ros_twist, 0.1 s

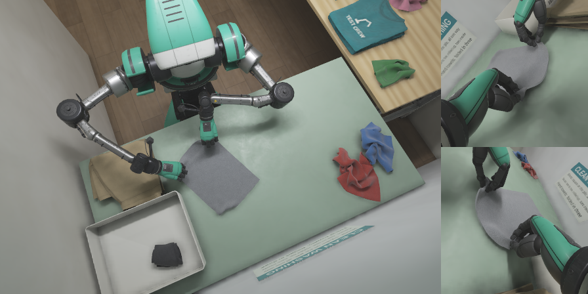R 500 -169 41, 2 7 -100, 34 94 7, 0, tips 15 45 121, 18 61 125, 3 58 125, -12 53 122, -28 55 109. L 400 -11 42, 6 -2 -100, -98 20 -7, 1, tips 17 -42 122, 22 -57 126, 4 -58 126, -13 -52 122, -28 -53 109. Base. Camera 791 -33 1206, -28 6 -96, 29 96 -2

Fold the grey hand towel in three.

right_twist: {linear: {x: 0.019, y: 0.026, z: 0.080}, angular: {x: -0.03, y: -0.01, z: -0.15}}
right_gripper: {position: 0.000}
right_thumb: {thumb_x: 0.000, thumb_y: 0.000, thumb_z: 0.000}
right_index: {index_x: 0.000, index_y: 0.000, index_z: 0.000}
right_middle: {middle_x: 0.000, middle_y: 0.000, middle_z: 0.000}
right_ring: {ring_x: 0.000, ring_y: 0.000, ring_z: 0.000}
right_little: {little_x: 0.000, little_y: 0.000, little_z: 0.000}
left_twist: {linear: {x: 0.027, y: 0.030, z: 0.079}, angular: {x: -0.01, y: 0.02, z: -0.06}}
left_gripper: {position: 0.000}
left_thumb: {thumb_x: 0.000, thumb_y: 0.000, thumb_z: 0.000}
left_index: {index_x: 0.000, index_y: 0.000, index_z: 0.000}
left_middle: {middle_x: 0.000, middle_y: 0.000, middle_z: 0.000}
left_ring: {ring_x: 0.000, ring_y: 0.000, ring_z: 0.000}
left_little: {little_x: 0.000, little_y: 0.000, little_z: 0.000}
cmd_vel: {linear: {x: 0.000, y: 0.000}, angular: {z: 0.00}}
